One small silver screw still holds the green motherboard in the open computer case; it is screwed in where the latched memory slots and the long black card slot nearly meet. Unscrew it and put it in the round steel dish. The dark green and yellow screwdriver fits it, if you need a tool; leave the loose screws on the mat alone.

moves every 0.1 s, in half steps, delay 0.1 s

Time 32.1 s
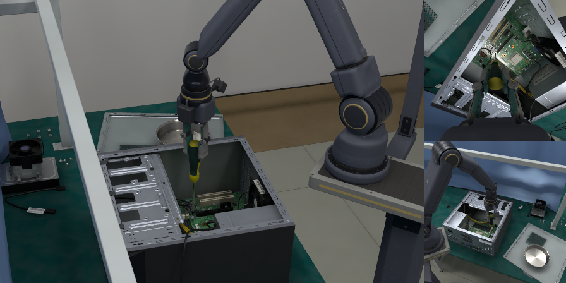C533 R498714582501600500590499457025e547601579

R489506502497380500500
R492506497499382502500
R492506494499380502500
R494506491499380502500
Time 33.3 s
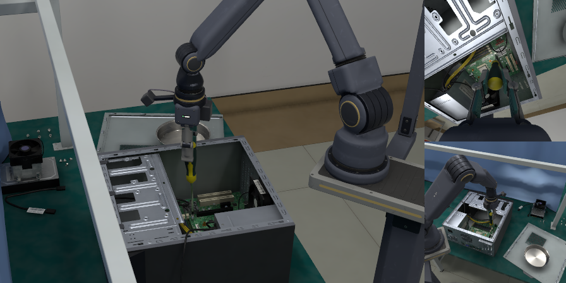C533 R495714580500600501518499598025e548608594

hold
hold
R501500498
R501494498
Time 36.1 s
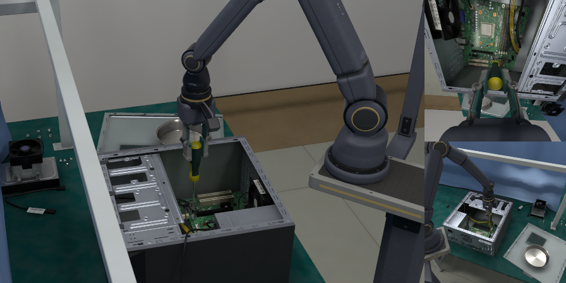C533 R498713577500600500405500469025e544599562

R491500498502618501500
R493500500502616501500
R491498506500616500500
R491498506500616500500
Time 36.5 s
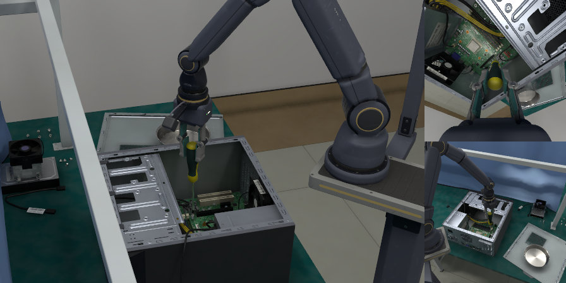C533 R496713577500600500416500554025e541600556

R494500508500618500500
R497500510500618500500
R497500510500616500500
R501500508502612501500
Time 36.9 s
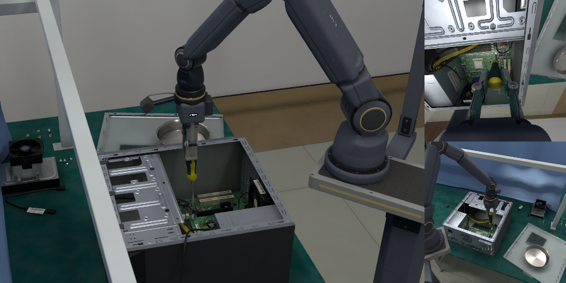C533 R495713579500600500490500599025e538602550

R499500504503586500500
R499500504501556498500
R502500504500528500500
R502500501
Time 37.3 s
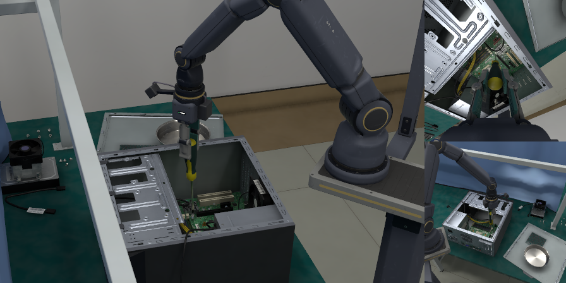C533 R495713580500600500546500589025e535604545

hold
hold
R500504500
R502506501
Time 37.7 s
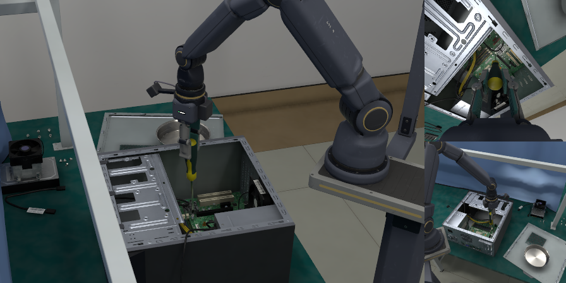C533 R495713580500600500546500589025e535604545

R502508501
R499508502500498500500
R498508499500480500500
R498508496500456500500
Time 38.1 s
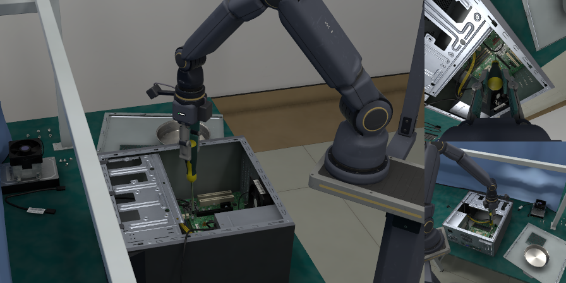C533 R495714581500600500544500590025e535604545

R499508492500422500500
R500508490500396500500
R504506491499384502500
R504506491497380500500
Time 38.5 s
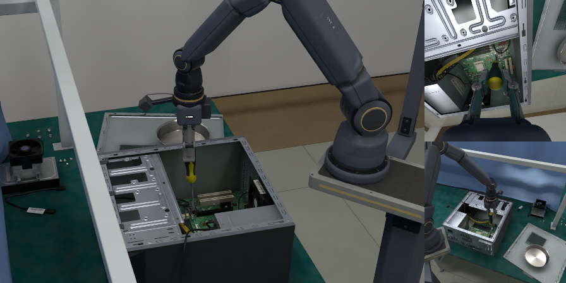C533 R494714579500600501483499598025e536603549

R503508490498380499500
R508508489500380500500
R513506492499380502500
R512506494498382499500
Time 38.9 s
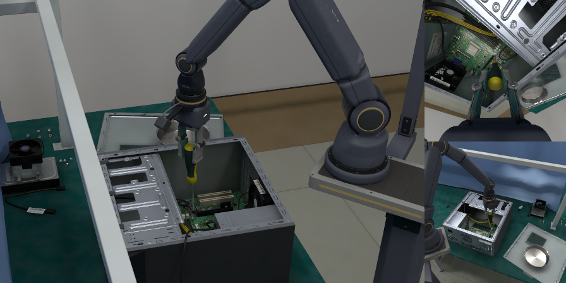C533 R496714577500600501412499548026e539601555

R512506497498382499500
R513506500498380499500
R512506504498380499500
R511506506498382499500
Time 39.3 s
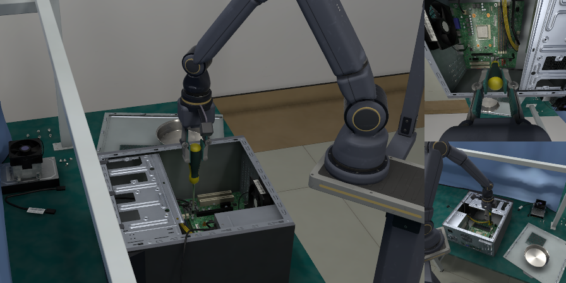C533 R498714577500600500413500451025e543599562

R508506509498382499500
R508508509500380500500
R506508509500380500500
R503508510500382500500
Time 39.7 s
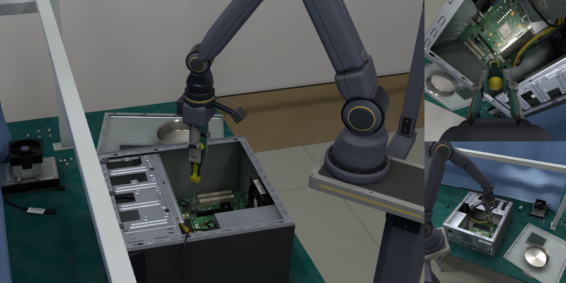C533 R500714579500600500472500404025e545599567

R500508510500380500500
R498508509500380500500
R493508510498382499500
R491508508498380499500
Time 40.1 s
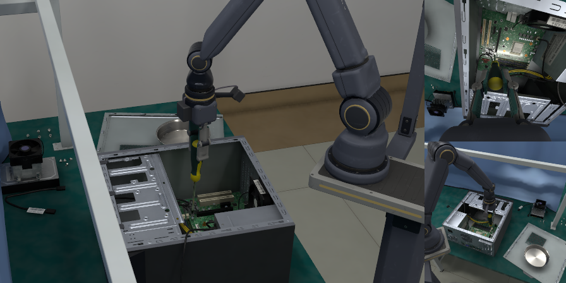C533 R500714581500600501557500418025e547599574

R492508504500380500500
R492508504499382502500
R489508504497382500500
R493508500499380502500
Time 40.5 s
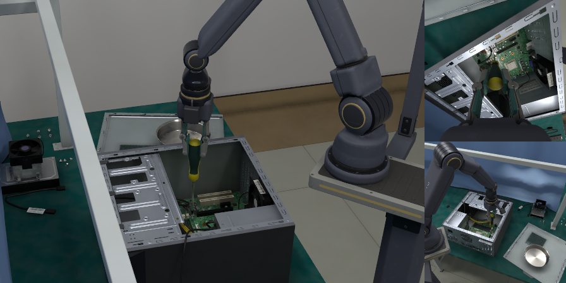C533 R497714582501600500600499493025e548602581

R491508496499380502500
R490508493500380500500
R493508490500380500500
R493508492497386500500
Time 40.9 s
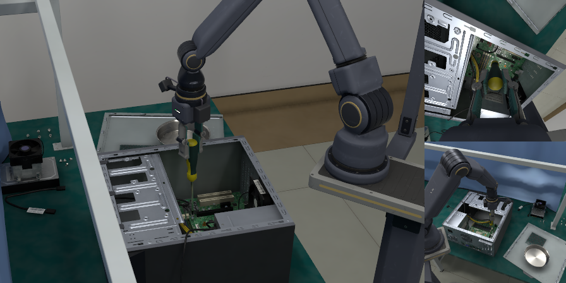C533 R495714581500600501567499574025e548605589

R498508493497410500500
R498508496497438500500
R501508498497468500500
hold
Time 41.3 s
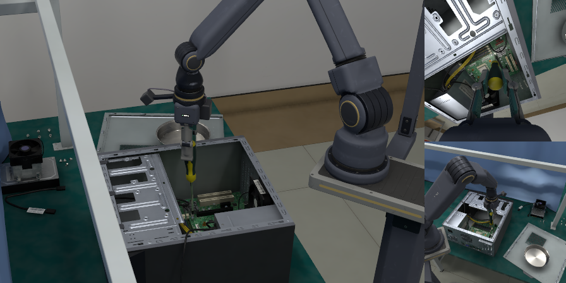C533 R494714580500600500515500599025e549608595

R500508497500498500500
hold
R501508498
hold
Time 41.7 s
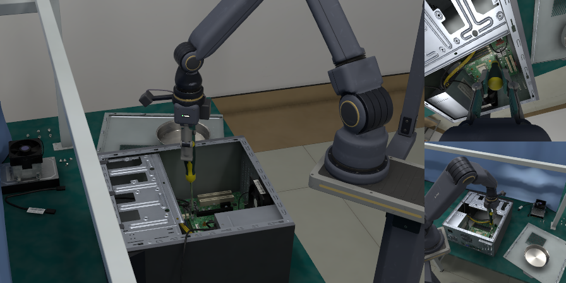C533 R494714580500600501513499599025e549609595

R503504500
R503500500
R501498498
R500494500
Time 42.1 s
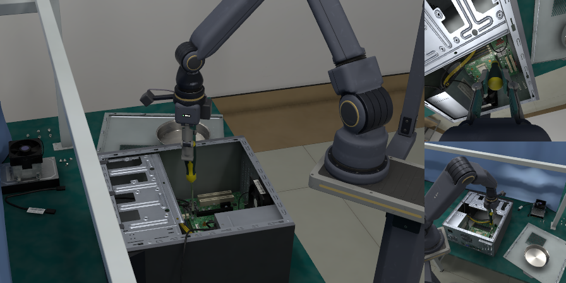C533 R495714580500600500513500599025e549608595

R500492500
R500490500
R500490500
R500490500
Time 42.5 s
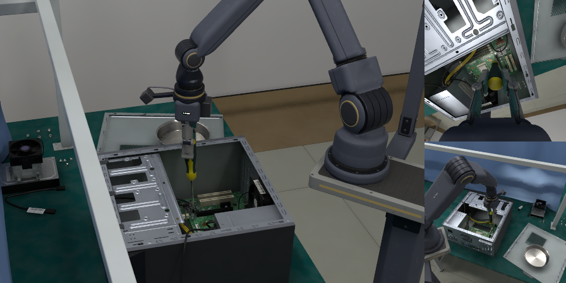C533 R494712580500600500513500599025e550608595

R500494500
hold
hold
R500502503500530500500
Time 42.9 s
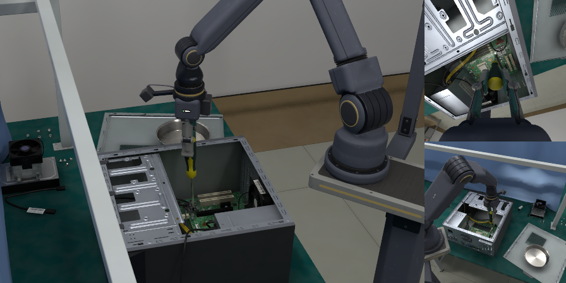C533 R494711580500600500513500599025e551607595

R502504507500560500500
R503504510500576500500
R504504511500580500500
R506504505502566501500
